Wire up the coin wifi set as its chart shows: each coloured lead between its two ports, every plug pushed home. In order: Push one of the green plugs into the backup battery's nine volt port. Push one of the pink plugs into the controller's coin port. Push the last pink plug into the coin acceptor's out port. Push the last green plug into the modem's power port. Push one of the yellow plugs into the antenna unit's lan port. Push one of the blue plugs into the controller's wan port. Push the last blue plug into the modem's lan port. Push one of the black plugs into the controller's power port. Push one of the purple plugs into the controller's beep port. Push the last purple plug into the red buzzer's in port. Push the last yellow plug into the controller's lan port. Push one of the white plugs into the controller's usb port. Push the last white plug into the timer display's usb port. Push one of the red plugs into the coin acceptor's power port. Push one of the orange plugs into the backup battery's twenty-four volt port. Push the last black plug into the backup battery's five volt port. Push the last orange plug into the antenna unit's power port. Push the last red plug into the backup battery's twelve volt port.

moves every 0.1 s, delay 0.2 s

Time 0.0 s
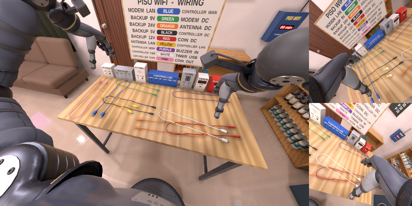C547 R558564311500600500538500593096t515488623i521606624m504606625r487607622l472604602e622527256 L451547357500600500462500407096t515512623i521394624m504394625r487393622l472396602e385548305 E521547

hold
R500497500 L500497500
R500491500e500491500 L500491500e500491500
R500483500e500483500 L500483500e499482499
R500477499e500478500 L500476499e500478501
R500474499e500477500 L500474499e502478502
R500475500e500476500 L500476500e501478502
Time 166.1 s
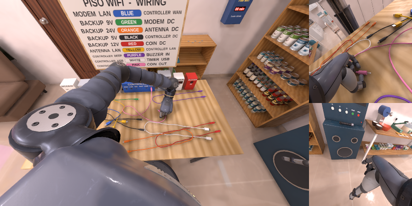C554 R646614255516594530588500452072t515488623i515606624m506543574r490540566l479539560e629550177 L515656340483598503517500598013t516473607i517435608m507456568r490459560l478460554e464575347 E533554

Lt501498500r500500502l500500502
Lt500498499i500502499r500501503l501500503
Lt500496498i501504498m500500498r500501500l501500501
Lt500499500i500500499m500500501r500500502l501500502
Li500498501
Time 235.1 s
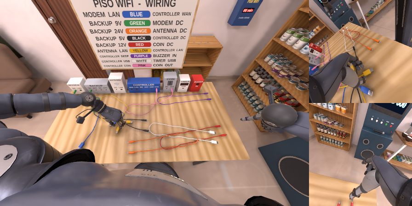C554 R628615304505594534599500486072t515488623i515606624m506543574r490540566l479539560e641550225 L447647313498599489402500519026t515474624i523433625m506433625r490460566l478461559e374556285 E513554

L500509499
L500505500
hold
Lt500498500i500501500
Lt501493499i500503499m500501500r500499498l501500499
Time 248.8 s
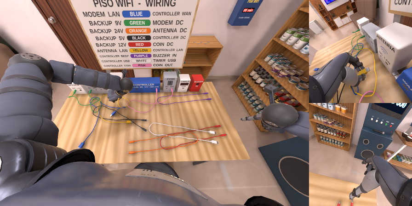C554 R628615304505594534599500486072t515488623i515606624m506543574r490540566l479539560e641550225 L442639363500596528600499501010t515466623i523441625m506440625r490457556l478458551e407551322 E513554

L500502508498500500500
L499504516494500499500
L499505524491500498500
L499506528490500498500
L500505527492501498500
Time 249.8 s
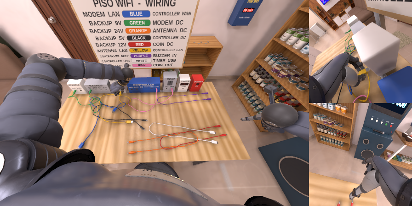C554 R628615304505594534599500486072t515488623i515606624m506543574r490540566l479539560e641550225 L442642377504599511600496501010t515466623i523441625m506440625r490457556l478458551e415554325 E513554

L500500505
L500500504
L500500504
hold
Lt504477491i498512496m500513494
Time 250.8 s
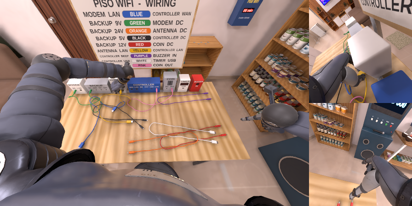C554 R628615304505594534599500486072t515488623i515606624m506543574r490540566l479539560e641550226 L441642381503599511600496502010t514466623i523441625m507440625r490457556l478458551e417554327 E513554

L502500507503498500500
L502500507
L502499508503500500500
L503499509504500500500
L503500509t506477491
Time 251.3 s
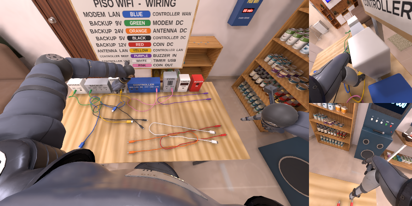C554 R628615304505594534599500486072t515488623i515606624m506543574r490540566l479539560e641550226 L442642382502599513600497507010t514466623i523441625m507440625r490457556l478458551e419555328 E513554

L502501509503501500500
L502501509
L502500510
L502500508502500499500
L502499507
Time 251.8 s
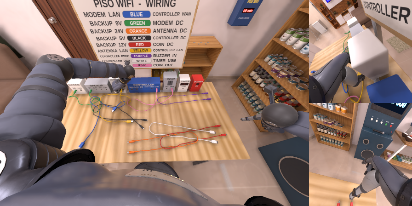C554 R628615304505594534599500486072t515488623i515606624m506543574r490540566l479539560e641550226 L442642384502599517600497507010t513466623i523441625m507440625r490457556l478458551e419555328 E513554

hold
Lt508477491i499513495
hold
Lt507482493i499510496m499510495
L502500504t502494498i499503499m500504498
L502500502t500501500i499499500m500499500
L502500501t500502500i499498500m500498500
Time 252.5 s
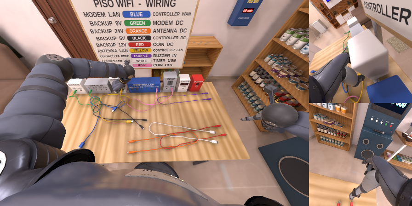C554 R628615304505594534599500486072t515488623i515606624m506543574r490540566l479539560e641550226 L442642384502598517600497507011t513466623i523441625m507440625r490457556l478458551e419555328 E513554

L502499501t500503500i500497500m500498500
L502496500t500504500i500497500m500497500
L501492499500500500500t501504501i501496500m500496500r500502503l501502502
L500487497500497500500t502504501i501496500m499497500r500503504l500502505
L500484495500494500500r500502507l501502505
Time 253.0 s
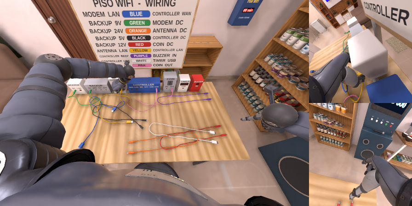C554 R628615304505594534599500486072t515488623i515606624m506543574r490540566l479539560e641550225 L442641383503598518600496507020t513470623i523435625m507435625r490457556l478458551e418554327 E513554

L500485494500489500500i501499500m499500500l500501502
L499489493499485500500i500501500m500501500r500500504l500500502
L499492493499482500500l500500502
L499492494499481500500r500500502
L499492493499481500500l501500502
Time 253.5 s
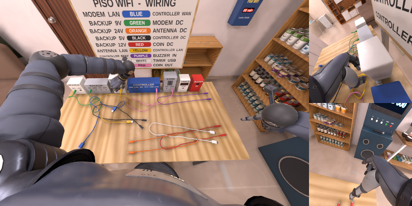C554 R628615304505594534599500486072t515488623i515606624m506543574r490540566l479539560e641550225 L442634381500598518598496521025t514473624i524433625m506433625r490460564l478461556e417552327 E513554

L499493493499481500500
L499495492499481500500
L500497492499481500500l500500501
L500499491499481500500
L499500491499481500500
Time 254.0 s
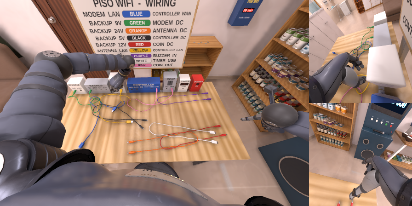C554 R628615304505594534599500486072t515488623i515606624m506543574r490540566l479539560e641550225 L441631377494599516584497554025t514473624i524433625m506433625r490460566l479461559e420553328 E513554

L498500491500481499500
L498500491500481499500
L498500490499481499500
L499500491499481499500e499500500
L499500491499481500500e498500499
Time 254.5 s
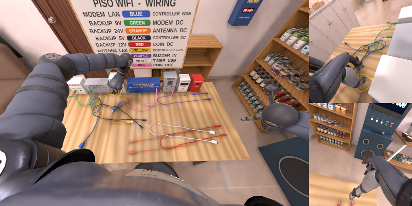C554 R628615304505594534599500486072t515488623i515606624m506543574r490540566l479539560e641550225 L441630372490599512560497580025t514473624i524433625m506433625r490460566l479461560e420555328 E513554

L500500492500481500500
L499501493500481499500
L498500495499481499500
L498500496499481499500
L498500496500481499500
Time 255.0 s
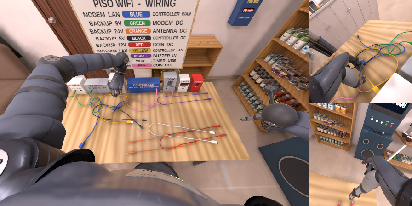C554 R628615304505594534599500486072t515488623i515606624m506543574r490540566l479539560e641550225 L440631368487599507529497596025t514473624i524433625m506433625r490460566l479461560e418556327 E513554

L498500497500482499500
L498500497500482500500
L499500497500481500500
L499500497500481499500
L498500496499481499500
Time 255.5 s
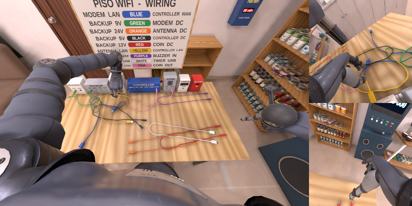C554 R628615304505594534599500486072t515488623i515606624m506543574r490540566l479539560e641550225 L439631365486599501491497600025t514473624i524433625m506433625r490460566l479461560e414558325 E513554

L498501496499481499500
L498501496500481499500
L498502495500481499500
L499503494500481499500
L498504493500481499500
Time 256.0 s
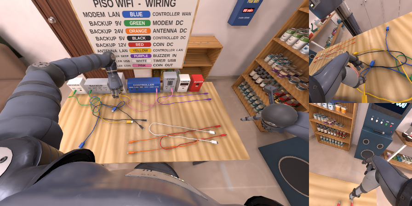C554 R628615304505594534599500486072t515488623i515606624m506543574r490540566l479539560e641550225 L438631363488599496457499590025t514473624i524433625m506433625r490460566l479461560e408560321 E513554

L498504493501481499500
L498503494501481499500
L498503494500481499500
L498503493500482499500
L498503493500482499500
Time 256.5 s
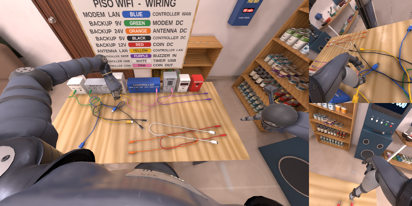C554 R628615304505594534599500486072t515488623i515606624m506543574r490540566l479539560e641550225 L438633360491599493428499570025t515473624i524433625m506433625r490460566l479461560e398560315 E513554

L498503494500483499500
L499502496500487499500
L500501497500492499500
L500501499501496500500
hold
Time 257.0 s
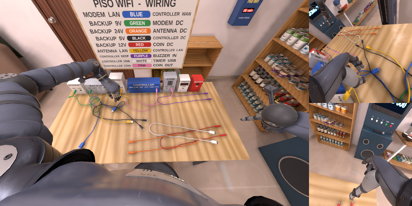C554 R628615304505594534599500486072t515488623i515606624m506543574r490540566l479539560e641550225 L437635357495599491412500548025t515473624i524433625m506433625r490460566l479461560e392560309 E513554

L500500500500500500500
hold
hold
L498506495500502500500t500501500i500499500m500499500
L496513490500504500500
L494519485500506500500m500499500
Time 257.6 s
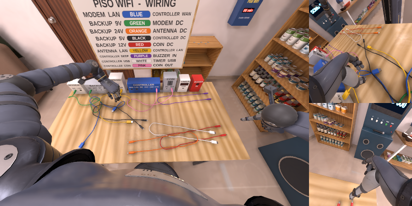C554 R628615304505594534599500486072t515488623i515606624m506543574r490540566l479539560e641550225 L437635357495600491411500545025t514473624i524433625m506433625r490460566l479461560e391561308 E513554

L493522483499507500500e499504498
L494523484499507500500e500503499
L496521487500506500500
L498518492
L499514497
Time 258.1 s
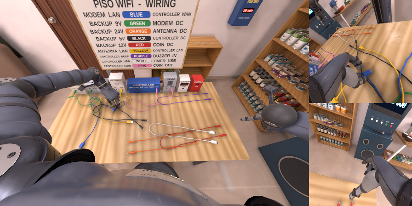C554 R628615304505594534599500486072t515488623i515606624m506543574r490540566l479539560e641550225 L434646349494599491416500555026t514474624i524432625m506432625r490460566l479461560e390563307 E513554

L500511500
L500509500
L500505500
hold
hold
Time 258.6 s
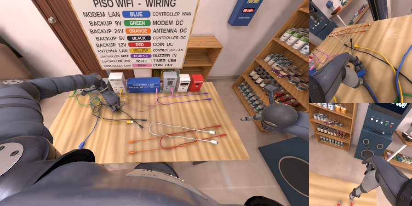C554 R628615304505594534599500486072t515488623i515606624m506543574r490540566l479539560e641550225 L434652348494599491417500556026t514474624i524432625m506433625r490460566l479461560e391565308 E513554

Lm500499501
Lt501497500i500504500m500503501
Lt501496500i500505500m500504501
Li500505500m500504500
Lt500497500i500505500m500505500
Lt500497500i500505500m500505500
Lt500497500i500505500m500504500
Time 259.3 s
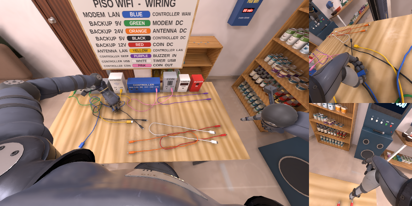C554 R628615304505594534599500486072t515488623i515606624m506543574r490540566l479539560e640550226 L434652348495599491417500556018t515470624i524438625m506436625r490460566l479461560e391565308 E513554

Lt500501500i500501499m500504500
Li500500499m500504500
Lm500504501
Lt500497499i500501500m500499500
Lt501491498i499503499m500501499r500500499l500500499
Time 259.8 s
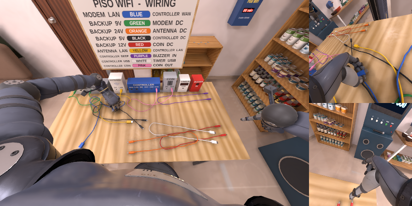C554 R628615304505594534599500486072t515488623i515606624m506543574r490540566l479539560e641550226 L434652348494599491417500556015t515471624i524441625m506442625r490460566l479461560e391565308 E513554

Lt501486496i499506498m499504497r500500497l501500497
Lt501486496i499506498m499506497
Li499506498r500500497l501499497
Lr500500497l501500497
Ll500500498
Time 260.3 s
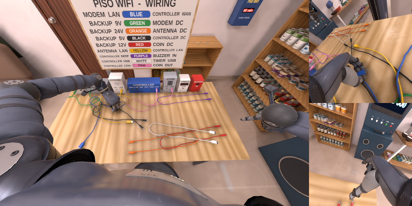C554 R628615304505594534599500486072t515488623i515606624m506543574r490540566l479539560e641550225 L434652348494599491417500556012t515468624i524441625m506442624r490460563l479461557e391565308 E513554

Lm500505498r500500497l500500498
L499501499t501485496i499508498m500507498l500500498
L497499496t502481494i498509497m500508497r500499497l500499498
L494498491i498509497l500499498
L491498486t502480493i498510496m499509496
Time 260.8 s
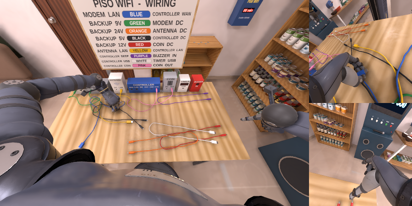C554 R628615304505594534599500486072t515488623i515606624m506543574r490540566l479539560e641550225 L433652348494599491417500556011t515468624i524442625m506442624r491460559l479460553e391565308 E513554

L489498483m499510496r499499499l500499499
L488499482
L488500483
L491502486r500499499
L494503490
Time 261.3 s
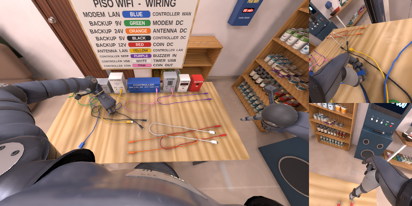C554 R628615304505594534599500486072t515488623i515606624m506543574r490540566l479539560e641550225 L427651339494599491417500556011t515468624i523442625m506443625r490458557l478459551e384563300 E513554

L497502495499501500500
hold
hold
Lt501485495i499507498m500507497
Lt500495499i500503499m500502499
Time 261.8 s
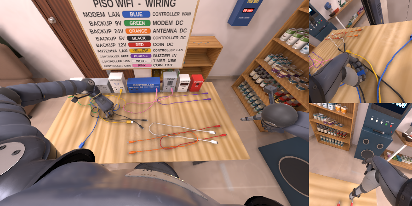C554 R628615304505594534599500486072t515488623i515606624m506543574r490540566l479539560e641550225 L426652336494599491418500557011t515468624i523442625m506443625r490458556l478459551e383563299 E513554

Lt500501500i500499500m500499500
Lt500502500i500498500m500498500
Lt500502499i500496500m500496500
Lt500503500i500495500m500495501
Lt501504500i500495500m500491501r500500503l500501502
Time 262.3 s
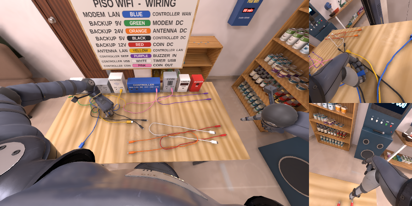C554 R628615304505594534599500486072t515488623i515606624m506543574r490540566l479539560e641550225 L426652336494599491418500557015t514471624i523440625m506442624r490458556l478459551e383563299 E513554

Lt501502500i500496500m500491501r500501504l500502505
Lm501491501r500502507l500501504
Lt500499500m501493501
Lr500501505l501500502
Lm500497502r500500502
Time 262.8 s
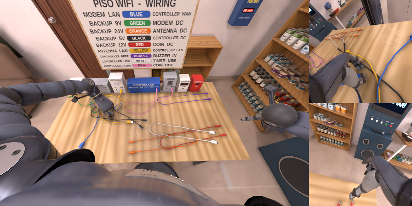C554 R628615304505594534599500486072t515488623i515606624m506543574r490540566l479539560e641550225 L426652336494599491418500557025t515474624i523434625m506433624r490460562l478460556e383563299 E513554

Li500499501r500500502l500500502
Ll500500502
Lm500499501
hold
Lm500499501
L500500500m500500501l500501501
L500496501
L501491502
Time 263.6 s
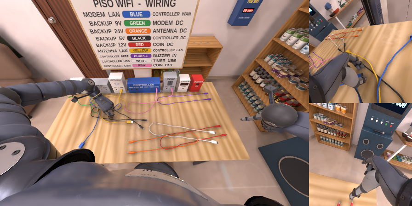C554 R628615304505594534599500486072t515488623i515606624m506543574r490540566l479539560e641550225 L426652336494599491418501557026t515473624i523433626m506431625r490460566l478460559e383563299 E513554

L503487505m500501499
L506485509m500502499
L509486513
L510488514
L509490514
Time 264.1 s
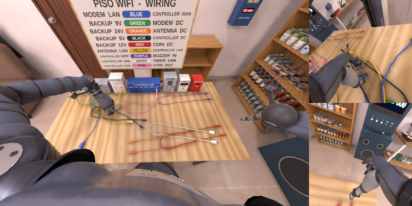C554 R628615304505594534599500486072t515488623i515606624m506543574r490540566l479539560e641550225 L428646339494599491418500557025t515473624i523433626m506433625r490460566l478461560e383561299 E513554

L508492512
L504495506
L502498502
L500500500
hold
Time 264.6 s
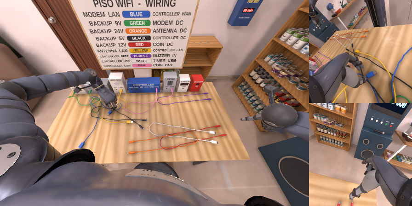C554 R628615304505594534599500486072t515488623i515606624m506543574r490540566l479539560e641550225 L431642345494599491418500557025t515473624i523433626m506433625r490460566l478461560e386561303 E513554

hold
L496506498
L493511496501500500500
L491515495
L493516496
L496515498
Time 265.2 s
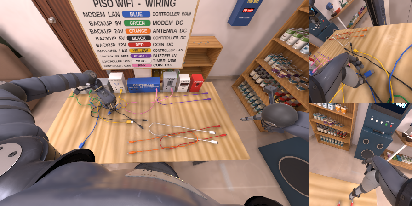C554 R628615304505594534599500486072t515488623i515606624m506543574r490540566l479539560e641550225 L429645344494599491418500557025t515473624i523433626m506433625r490460566l478461560e386562302 E513554

L499513500
L500510500
L500508499
hold
L499503500
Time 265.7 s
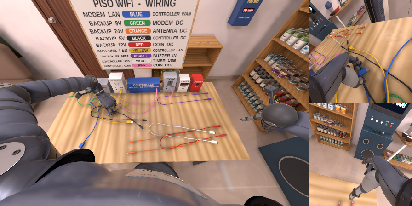C554 R628615304505594534599500486072t515488623i515606624m506543574r490540566l479539560e641550225 L428652343494599491418500557025t515473624i523433626m506434624r490460566l478461560e387565303 E513554

hold
Li501500499
Lt500497500i501506499m500502501
Lt500496500i500506500m500503501
hold
Lt500496500i500505500m500504501
Li500506500m500504501
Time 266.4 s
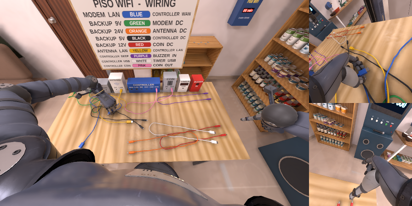C554 R628615304505594534599500486072t515488623i515606624m506543574r490540566l479539560e640550226 L428652343495599491418500557019t515470624i524438625m507435625r490460566l478461560e386565303 E513554

Lt500499501i500504500m500504501
Lt500502500i499500499m500505500
Lm500505500
Lm500505500
Lt500495499i500502500m500499500
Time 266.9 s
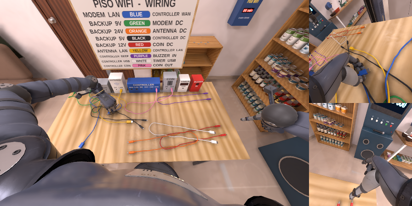C554 R628615304505594534599500486072t515488623i515606624m506543574r490540566l479539560e640550226 L428652343495600492418500557015t515470625i524441626m507439625r490460566l478461560e386565303 E513554

Lt501489497i500504499m499501499r500500498l501499498
Lt501484496i499506498m499503498r500500497
Lt501485496i499507498m499506498r500500497l501499497
Lr500500497
Lr500500497l500500498
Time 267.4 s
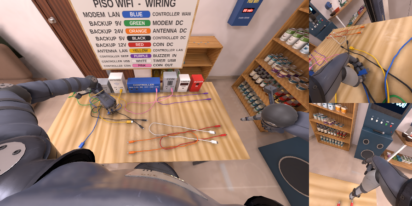C554 R628615304505594534599500486072t515488623i515606624m506543574r490540566l479539560e641550226 L428652343494599492418500557012t515468624i523442625m506441624r490460564l479460558e387565303 E513554

Lr500500497l500500498
Lr500500497l500500498
L499502500t502484495i498509497m500507498r500499497l500499498
L497501498t503475490i497513494m500511495l500499498
L495500494t503473489i497514494m499512495r500499498l500499498
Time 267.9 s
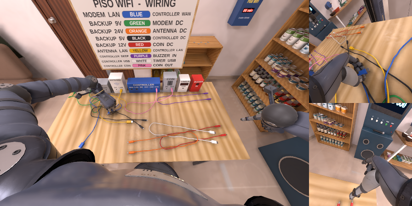C554 R628615304505594534599500486072t515488623i515606624m506543574r490540566l479539560e641550226 L428652343494599492418500557011t515468624i524442625m506441624r490460560l479460554e387565303 E513554

L492497489l500499498
L490494485t504473489r500499498
L489491484
L490488485
L493482489r499498499
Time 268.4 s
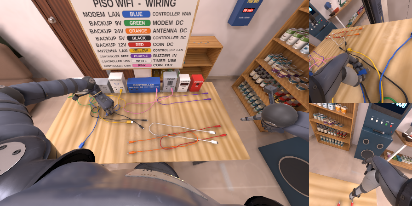C554 R628615304505594534599500486072t515488623i515606624m506543574r490540566l479539560e641550225 L425651338494599492418500557010t514467624i522442625m505442624r490459557l478458551e382562297 E513554

L495477493
L498473496
L500472499
L500478500
L500485500
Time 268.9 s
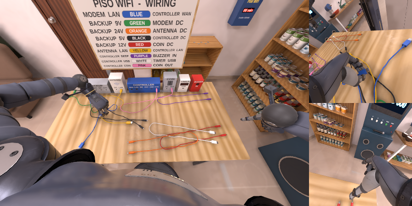C554 R628615304505594534599500486072t515488623i515606624m506543574r490540566l479539560e641550225 L422641334494599492418500557010t514467624i522442625m505442624r490457556l478458551e378558292 E513554

L500493500
hold
hold
hold
L502499500500503500500
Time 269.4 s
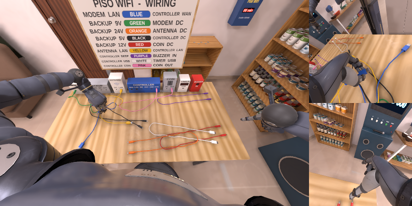C554 R628615304505594534599500486072t515488623i515606624m506543574r490540566l479539560e641550225 L422634334494599491418500557010t514467624i522442625m505442624r490457556l478458551e377556290 E513554

L504497501499507500500t503474489i499515494m500512494
L507495504499511501500e508497515
L509495505499515501500e510497517
L510494506499518501500
L510495505499519501500
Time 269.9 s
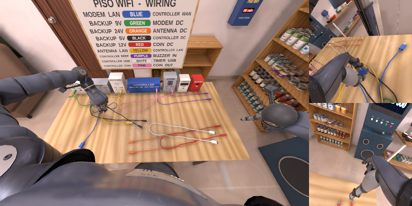C554 R628615304505594534599500486072t515488623i515606624m506543574r490540566l479539560e641550225 L424633335492599491425500566010t514467624i525443625m506442624r490457556l478458551e379556293 E513554

L511495506499519501500
L511497505499519501500
L511499505500519501500
L511500505500519502500t504471489i496513495
L511500505499519502500
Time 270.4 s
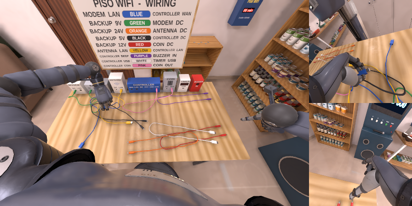C554 R628615304505594534599500486072t515488623i515606624m506543574r490540566l479539560e641550225 L429630338488599493452500588010t514468624i525443625m506442624r490457556l478458551e386557303 E513554

L511500505499519502500
L511500506500519501500
L511499505500519501500
L511499505500519501500
L511500505500519502500
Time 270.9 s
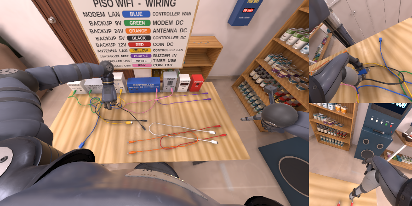C554 R628615304505594534599500486072t515488623i515606624m506543574r490540566l479539560e641550225 L435630341483599498489500599010t515467624i523442625m506441624r490457556l478458551e396558313 E513554

L511500505500519502500
L511500505500519501500
L510500505500519501500
L511500505500519501500e517492512
L511500505501519502500e517487512
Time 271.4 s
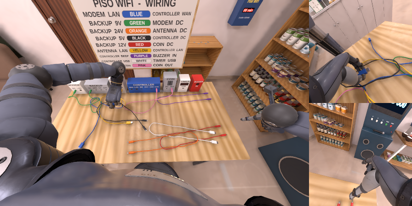C554 R628615304505594534599500486072t515488623i515606624m506543574r490540566l479539560e641550225 L440631344482598504521500598010t515467624i523442625m506441624r490457556l478458551e402558318 E513554

L511499505501519502500e515485510
L510500504501519501500e516487510
L510499505500519501500e514489508
L510500505500519501500
L511500505501519501500
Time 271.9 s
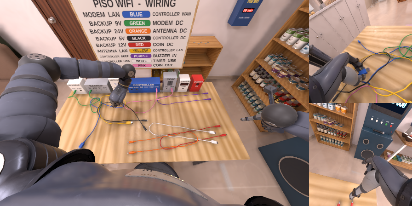C554 R628615304505594534599500486072t515488623i515606624m506543574r490540566l479539560e641550225 L446631347482598511554500584010t515467624i523442625m506441624r490457556l478458551e411553324 E513554

L510500505501519501500
L510500504501519501500
L510499504501519501500
L510499505501519500500
L510500505501519500500
